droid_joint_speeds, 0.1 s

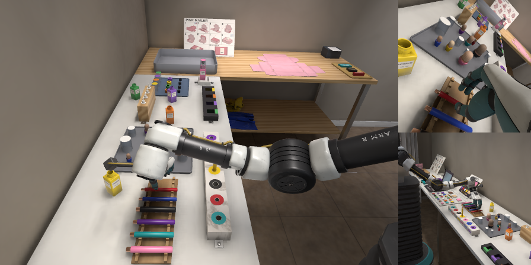R joints 46 18 55 151 91 -104, 587 -422 62, 0 -9 -100, 0 -100 9, 23, tips 15 28 124, 24 66 126, 6 66 125, -10 40 66, -22 39 59. Torso joints 375. Base. Camera 479 109 620, -3 -82 -57, -100 1 3

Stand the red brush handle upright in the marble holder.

[0.04, -0.02, -0.29, -0.03, -0.20, 0.15, 0.76, 0.000, 0.000, 0.000, 0.000, 0.000, 0.000, 0.000, 0.000, 0.000, 0.000, 0.000, 0.000, 0.000, 0.000, 0.000, 0.000, 0.000, 0.000, 0.00]
